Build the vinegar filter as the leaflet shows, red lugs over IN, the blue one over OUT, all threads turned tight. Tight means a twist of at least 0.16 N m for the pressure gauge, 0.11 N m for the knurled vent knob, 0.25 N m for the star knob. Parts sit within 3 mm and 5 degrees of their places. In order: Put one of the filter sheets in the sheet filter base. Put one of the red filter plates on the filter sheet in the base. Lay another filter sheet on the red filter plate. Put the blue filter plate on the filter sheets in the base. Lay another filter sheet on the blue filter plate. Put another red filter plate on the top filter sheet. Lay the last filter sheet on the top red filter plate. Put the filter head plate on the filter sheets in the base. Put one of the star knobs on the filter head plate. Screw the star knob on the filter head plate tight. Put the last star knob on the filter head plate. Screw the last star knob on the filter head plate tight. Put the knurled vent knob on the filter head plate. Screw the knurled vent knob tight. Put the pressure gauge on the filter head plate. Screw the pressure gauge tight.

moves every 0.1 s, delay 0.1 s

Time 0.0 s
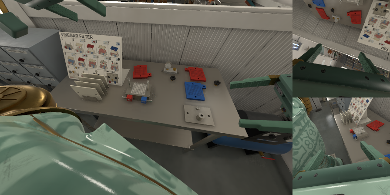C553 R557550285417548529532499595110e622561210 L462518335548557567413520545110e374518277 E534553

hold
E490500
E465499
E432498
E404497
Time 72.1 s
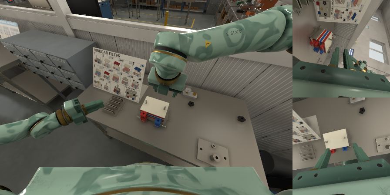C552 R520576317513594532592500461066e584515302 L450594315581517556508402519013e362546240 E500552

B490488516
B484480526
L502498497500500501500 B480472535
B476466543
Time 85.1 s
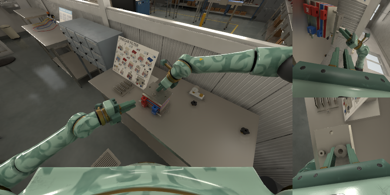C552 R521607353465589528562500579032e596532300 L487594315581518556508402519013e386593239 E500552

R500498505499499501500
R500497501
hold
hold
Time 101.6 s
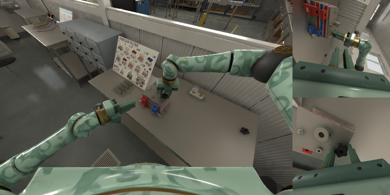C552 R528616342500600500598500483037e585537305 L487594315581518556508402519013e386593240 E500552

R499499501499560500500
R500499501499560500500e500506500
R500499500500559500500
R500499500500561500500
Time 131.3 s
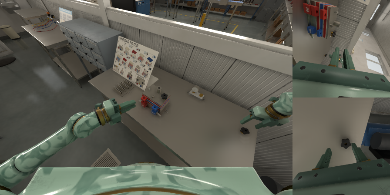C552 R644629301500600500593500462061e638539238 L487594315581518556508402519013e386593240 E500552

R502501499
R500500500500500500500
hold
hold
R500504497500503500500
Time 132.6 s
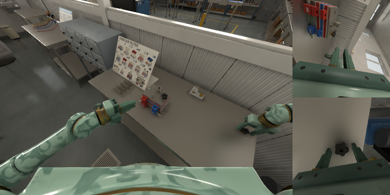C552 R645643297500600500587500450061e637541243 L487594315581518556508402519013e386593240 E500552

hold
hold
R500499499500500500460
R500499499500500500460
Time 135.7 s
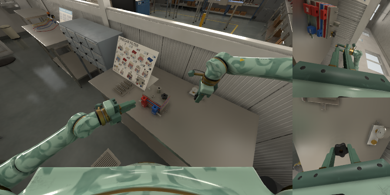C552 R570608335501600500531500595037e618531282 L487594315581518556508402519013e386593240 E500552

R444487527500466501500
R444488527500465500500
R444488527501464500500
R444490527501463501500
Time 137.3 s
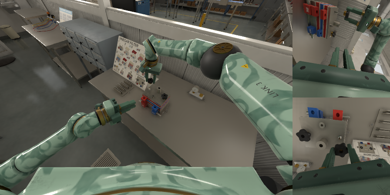C552 R508606366500600500407500538037e550536308 L487594315581518556508402519013e386593240 E500552

R500503497
R499506494
R498509491
R498511489
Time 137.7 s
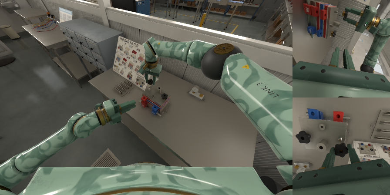C552 R507608364500600500407500538037e551537308 L487594315581518556508402519013e386593240 E500552

R498510491
R499507495
hold
hold
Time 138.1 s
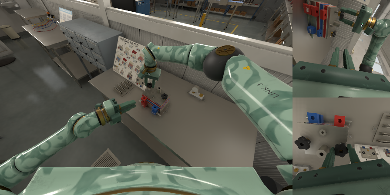C552 R507612361500600500407500538037e553538309 L487594315581518556508402519013e386593240 E500552

hold
R500500500
R500502500
R500504500
R500504500
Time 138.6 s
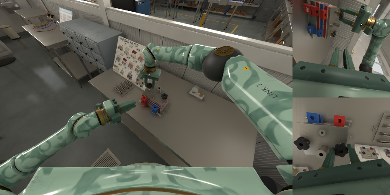C552 R507613361500600500407500538037e553538309 L487594315581518556508402519013e386593240 E500552

R500505499
R500505499
R500505499
R500505500
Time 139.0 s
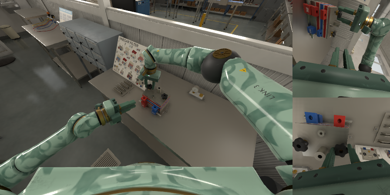C552 R507615361500600500407500538037e552540309 L487594315581518556508402519013e386593240 E500552

R501505500500500500500
R501506499
R501500500
hold
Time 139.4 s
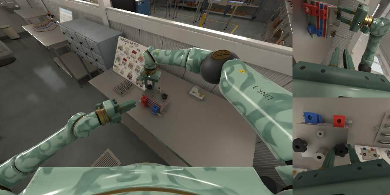C552 R507615362500600500407500538037e552541309 L487594315581518556508402519013e386593240 E500552

hold
hold
hold
hold
R501500499500524500500
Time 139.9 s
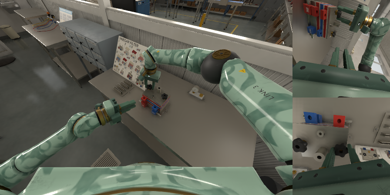C552 R507615361500600500407500538037e552540309 L487594315581518556508402519013e386593240 E500552

R501500499500549500500
R501500499500558500500
R501500499500559500500
R501500499500559500500
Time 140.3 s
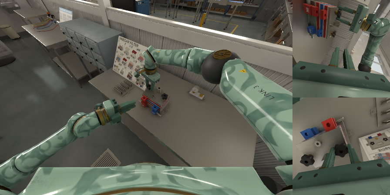C552 R507615361500600500442500582037e553541309 L487594315581518556508402519013e386593240 E500552

R501500500500559500500
R501500500500558500500
R501500500500559500500
R501500500500559500500
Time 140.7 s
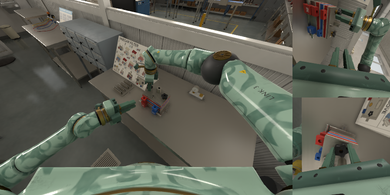C552 R507615361500600500526500597037e553541309 L487594315581518556508402519013e386593240 E500552

R501500500500559500500
R501500500500559500500
R501500500500559500500
R501499501500559500500
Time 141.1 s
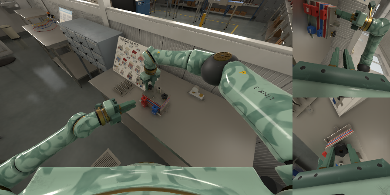C552 R507616361500600500591500542037e553542309 L487594315581518556508402519013e386593240 E500552

R501499501500559500500
R501499501500559500500
R501499501500560500500
R501499501500559500500
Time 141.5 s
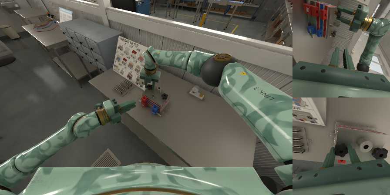C552 R507616361500600500590500457037e554543309 L487594315581518556508402519013e386593240 E500552

R501499501500559500500
R502499500500559500500
R502499500500559500500
R502499500500560500500
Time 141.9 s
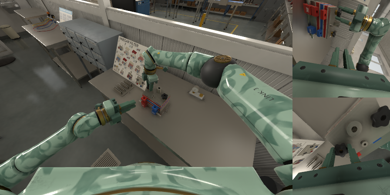C552 R507616361500600500524500403037e554545308 L487594315581518556508402519013e386593240 E500552

R502499500500559500500
R501499500500559500500
R501499500500555500500
R501499500500535500500
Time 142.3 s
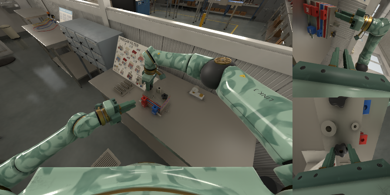C552 R507616361500600500441500419037e554546308 L487594315581518556508402519013e386593240 E500552

R501499500500509500516
R501499500500478500500
R501499499500454500500
R500500499500443500500
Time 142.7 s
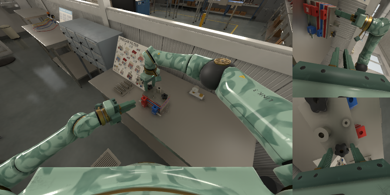C552 R507616361500600500428500431053e554546308 L487594315581518556508402519013e386593240 E500552

R500499500500441500500
R500499500500442500500
R500499499500442500500
R500500499500442500500
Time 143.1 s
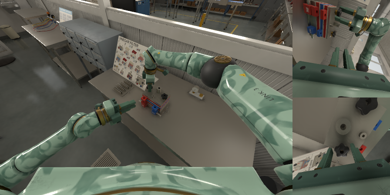C552 R507616361500600500505500400053e554545308 L487594315581518556508402519013e386593240 E500552

R500500499500442500500
R500500500500442500500
R500499500500442500500
R500499500500442500500
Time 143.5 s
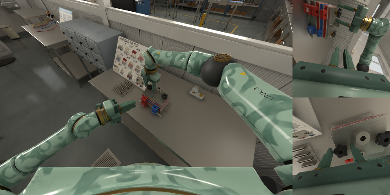C552 R507616361500600500580500439053e553543308 L487594315581518556508402519013e386593240 E500552

R500499499500442500500
R500500500500442500500
R500500500500442500500
R500499500500442501500
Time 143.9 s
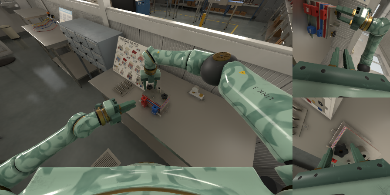C552 R507616361500600500598500522053e553542308 L487594315581518556508402519013e386593240 E500552

R500499499500442501500
R501500500500442500500
R500500500500441500500
R500499499500442500500
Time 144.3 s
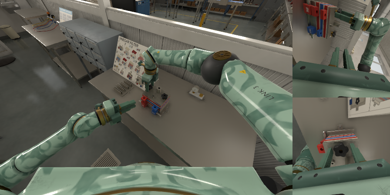C552 R507616361500600500546500589053e552541309 L487594315581518556508402519013e386593240 E500552

R501499499500442500500
R501500500500442500500
R500500500500442500500
R500499500500442500500
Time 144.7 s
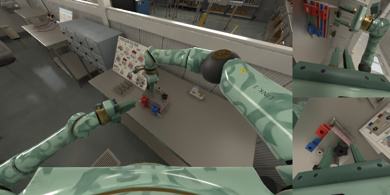C552 R507616361500600500462500592053e552540309 L487594315581518556508402519013e386593240 E500552

R500499499500442500500
R500499499500441500500
R500500500499446500500
R500500500499467500500
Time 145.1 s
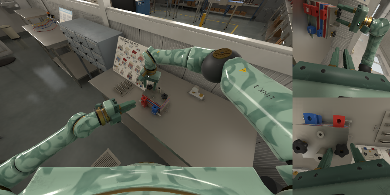C552 R507616361500600501405500530053e552539309 L487594315581518556508402519013e386593240 E500552

R500500499500492500460
R500499499500522500460
R500499499500546500460
R501499500500557500490
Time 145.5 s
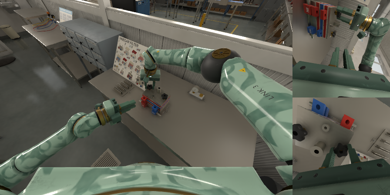C552 R507616361500600500401500514037e552540308 L487594315581518556508402519013e386593240 E500552

R501499500500559500490
R501499500500559500490
R501499500500558500500e503505500
R501499500500559499500
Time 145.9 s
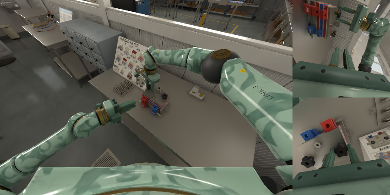C552 R507616361499600500446500584037e552540309 L487594315581518556508402519013e386593240 E500552

R501499500500559500500
R501499500500558500500
R501499500500559500500
R501499500500558500500
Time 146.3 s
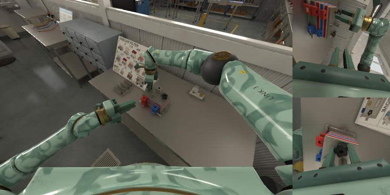C552 R507616361500600500530500595037e553542309 L487594315581518556508402519013e386593240 E500552

R501499500500558500500
R501499500500558500500
R501499500500558500500
R501499500500559500500
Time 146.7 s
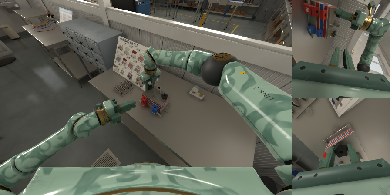C552 R507616361500600500592500540037e553543308 L487594315581518556508402519013e386593240 E500552

R501499500500559500500
R501499500500558500500
R501499500500559500500
R501499500500558500500
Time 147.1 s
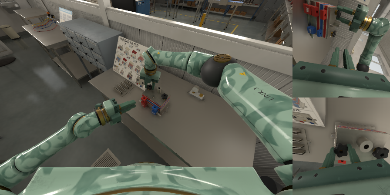C552 R507616361500600500589500455037e554544308 L487594315581518556508402519013e386593240 E500552

R501499500500558500500
R501499500500559500500
R501499500500558500500
R501499500500558500500
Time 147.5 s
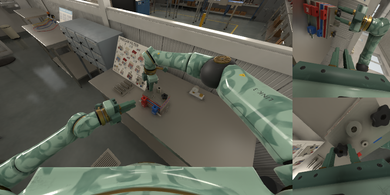C552 R507616361500600500523500403037e554545308 L487594315581518556508402519013e386593240 E500552

R501499500500559500500
R501499500500558500500
R501499500500555500500
R501499500500534500500
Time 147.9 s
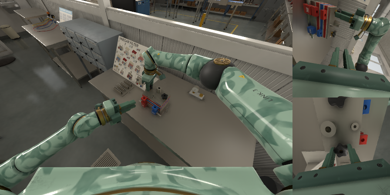C552 R507616361500600500440500420037e554547308 L487594315581518556508402519013e386593240 E500552

hold
hold
hold
hold
R501499500500496500516
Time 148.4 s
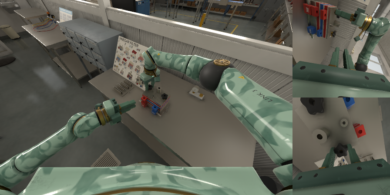C552 R507616361500600500419500442037e554547308 L487594315581518556508402519013e386593240 E500552

R501499500500476500500
R500499499500454500500
R500499499500443500500
R500500499500442500500
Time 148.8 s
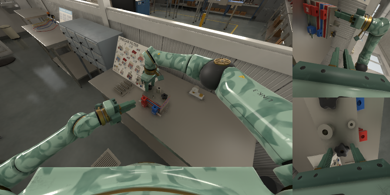C552 R507616361500600500443500418053e554547308 L487594315581518556508402519013e386593240 E500552

R500500500500442500500
R500499500500441500500
R500499499500442500500
R500500499500441500500
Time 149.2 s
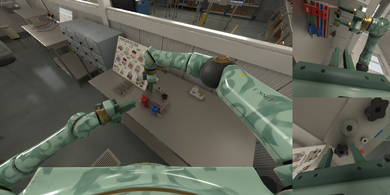C552 R507616361500600500526500404053e553545308 L487594315581518556508402519013e386593240 E500552

R500500500500442500500
R500499500500442500500
R500499500500442500500
R500500499500441500500
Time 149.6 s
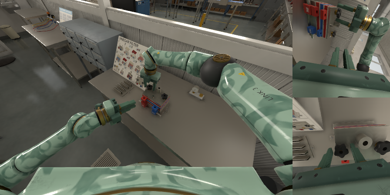C552 R507616361500600500591500458053e553543308 L487594315581518556508402519013e386593240 E500552

R500500499500441501500
R500499500500442501500
R501499500500442500500
R500499500500442500500
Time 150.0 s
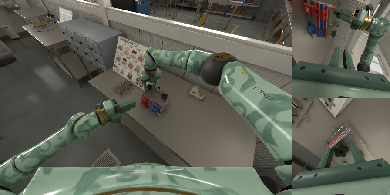C552 R507616361500600500590500543053e553542308 L487594315581518556508402519013e386593240 E500552

R500500500500442500500
R500500500500442500500
R500499499500443500500
R500499499500442500500
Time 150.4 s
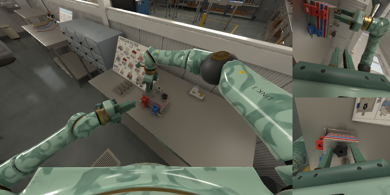C552 R507616361500600500526500597053e552541308 L487594315581518556508402519013e386593240 E500552

R501500500500442500500
R500500500500441501500
R500499500500441500500
R501499499500442500500
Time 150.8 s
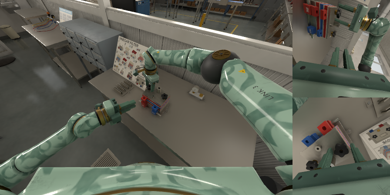C552 R507616361500600500443499582053e552541309 L487594315581518556508402519013e386593240 E500552

R500500499499442500500
R500500500500445500500
R500499500500465500500
R500499499500491500460
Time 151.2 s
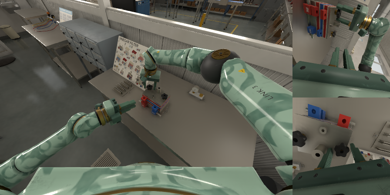C552 R507616361500600500401500512053e552540309 L487594315581518556508402519013e386593240 E500552

R500500499500522500460
R500500500500546500460
R501500500500557500490
R501500500500558500490
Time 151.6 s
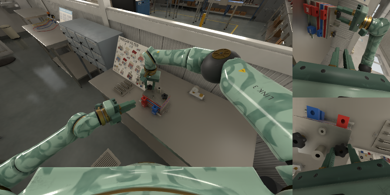C552 R507616361499600500406499534037e552540309 L487594315581518556508402519013e386593240 E500552

R501500500500558500490
R501500500500559500500
R501500500500559500500
R501500500499558500500
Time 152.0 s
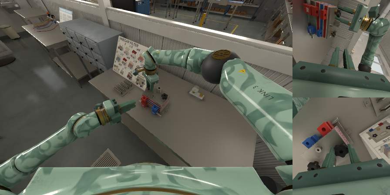C552 R506616361500600500466499594037e552541309 L487594315581518556508402519013e386593240 E500552

R501500500499559500500e501505499
R501500500500559500500
R501500500500558500500
R501500500500558500500
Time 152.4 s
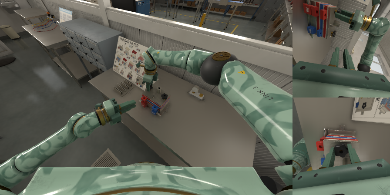C552 R507616361500600500550500587037e553542308 L487594315581518556508402519013e386593240 E500552

R501500500500558500500
R501500500500558500500
R501500500500558500500
R501500500500559500500
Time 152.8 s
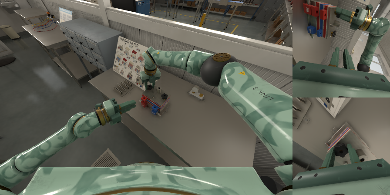C552 R507616361500600500598500518037e553543308 L487594315581518556508402519013e386593240 E500552

R501500500500558500500
R501500500500558500500
R501499500500558500500
R501499500500558500500
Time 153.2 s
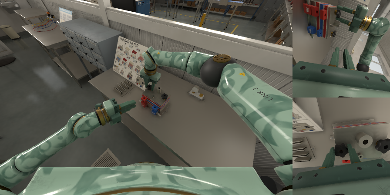C552 R507616361500600500577500436037e553544308 L487594315581518556508402519013e386593240 E500552

R501499500500558500500
R501499500500559500500
R501499500500559500500
R501499500500558500500
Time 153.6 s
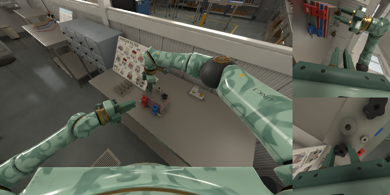C552 R507616361500600500501500400037e554545308 L487594315581518556508402519013e386593240 E500552

R501499500500559500500
R501499500500555500500
R501499500500534500500
R501499500500512500500
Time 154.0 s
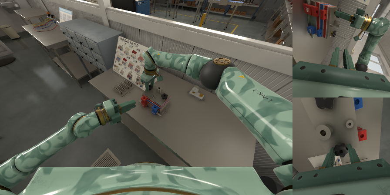C552 R507617361500600500426500433037e554547308 L487594315581518556508402519013e386593240 E500552

hold
hold
hold
R501499500500496500515
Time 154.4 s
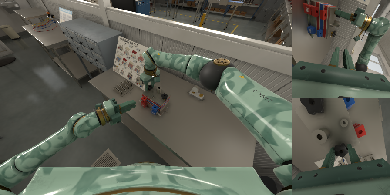C552 R507617361500600500419500442037e554547308 L487594315581518556508402519013e386593240 E500552

R501499500500476500500
R501499500500454500500
R500500499500443500500
R499500499500441500500
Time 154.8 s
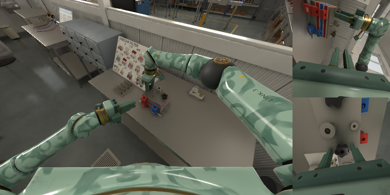C552 R507616361500600500452500412052e554546308 L487594315581518556508402519013e386593240 E500552

R499499499500442500500
R500499500500442500500
R500500500500441500500
R500500500500441500500
